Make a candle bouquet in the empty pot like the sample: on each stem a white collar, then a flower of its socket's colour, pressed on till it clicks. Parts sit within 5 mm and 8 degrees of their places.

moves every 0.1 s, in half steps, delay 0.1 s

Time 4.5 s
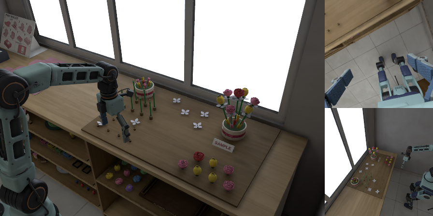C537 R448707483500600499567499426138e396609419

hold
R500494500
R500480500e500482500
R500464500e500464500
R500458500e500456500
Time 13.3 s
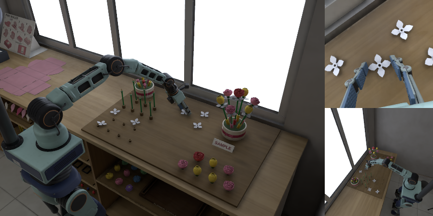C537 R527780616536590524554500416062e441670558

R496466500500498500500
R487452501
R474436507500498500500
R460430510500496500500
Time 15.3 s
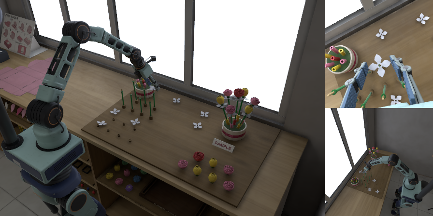C537 R481742626531590529567501425062e409628555

hold
R500504500
R500508500
R500512500
R500512500
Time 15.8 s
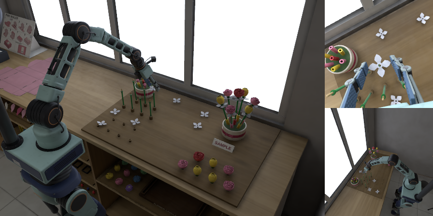C537 R481744626531590529567501426062e410628555

R500510500
R502510501
R503512499
R501512498
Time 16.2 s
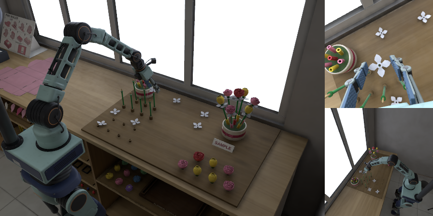C537 R481746626531590529567501426062e411629556

R498510499
R500510500
R500510500
R502508501
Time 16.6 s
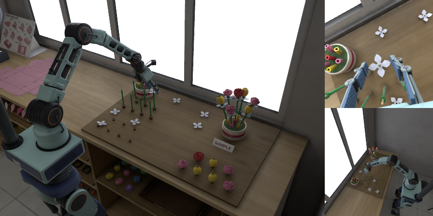C537 R481749626531590529567501426062e411630557

R500504500
R500502500
hold
hold
R500500500500500500513
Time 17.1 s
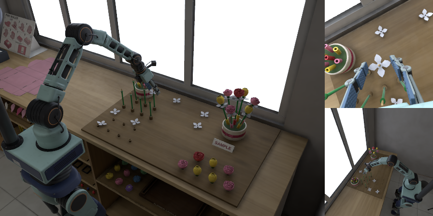C537 R481749626531590529567501426062e411631557

hold
hold
hold
R500494500
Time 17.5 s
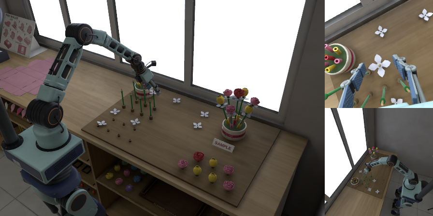C537 R481749626531590529567501426075e411631557

R499486497
R497476492
R498464482501500498500
R502464460504500495500
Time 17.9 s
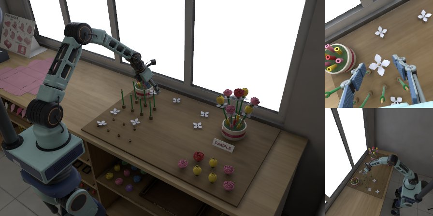C537 R481746625531590530567501426075e410627554

R508474433505502493500
R513486411505504491488
R514496401509504488500
R517504393509504488500
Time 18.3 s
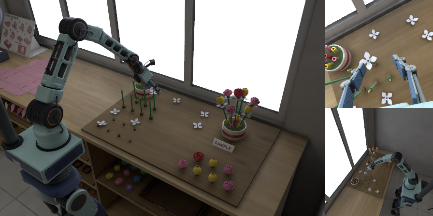C537 R483740609538587533565500424073e410618542

R519510389509504488500
R519514387509504488500
R519514394508504490500
R518516396506504489500
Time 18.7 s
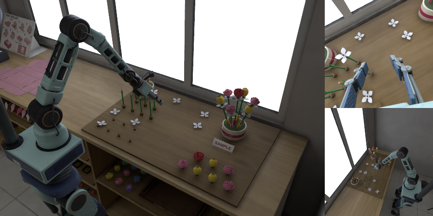C537 R487743585546580538563500423063e420613524

R520518392507504488500
R519518394509504488500e546510425
R522520393509504488500
R524522391509504488500
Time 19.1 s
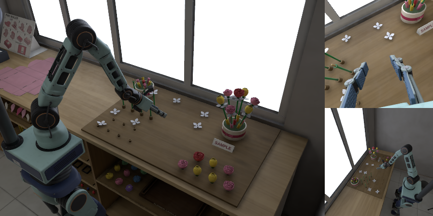C537 R492747559556572542561499421063e429615508

R525524396509504488500
R526526392509504488500
R523528393509504488500
R522530393509506488500
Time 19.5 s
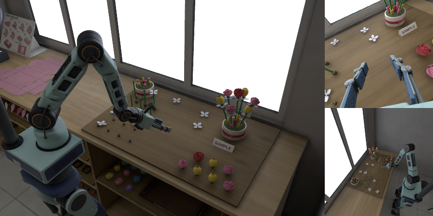C537 R496751539562564545559500419063e439622492

R520530396509506488500
R524532398509504488500
R526536397509504488500
R529538406507504488500
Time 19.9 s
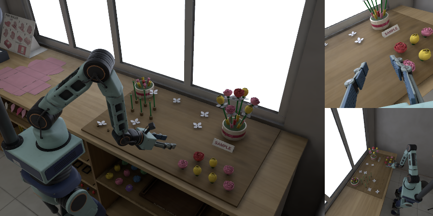C537 R502758517569555547556501417063e447634475

R532540422506504489500
R529538447505504493500
R521528474502502494500
R512518490
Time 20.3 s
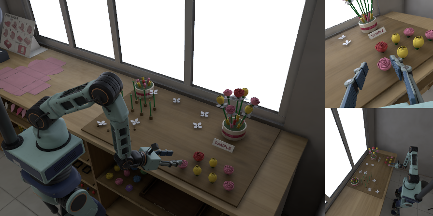C537 R509767502574547548554501416063e452646465

R505508498
hold
hold
R505506504
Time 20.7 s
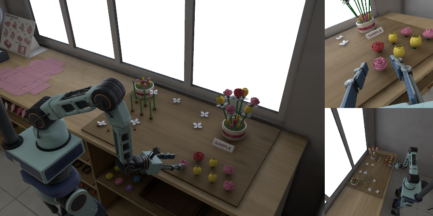C537 R509768501574547548554501416063e453647465

R512514509
R518526513502502501500
R521534517
R522532515
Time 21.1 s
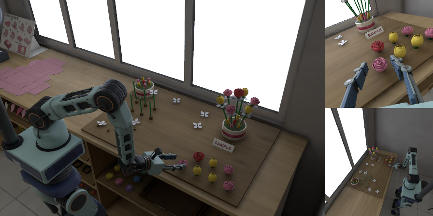C537 R513773504574547548554502416063e456652466

R521528512499500502500
R514520509
R508512507e503514497
R503506503
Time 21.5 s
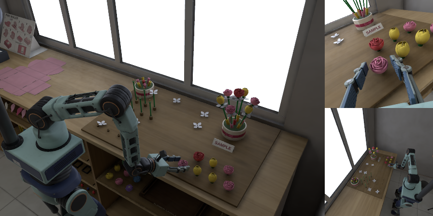C537 R516777506574548548554502416063e458657467

hold
hold
R500500500500500500479
hold
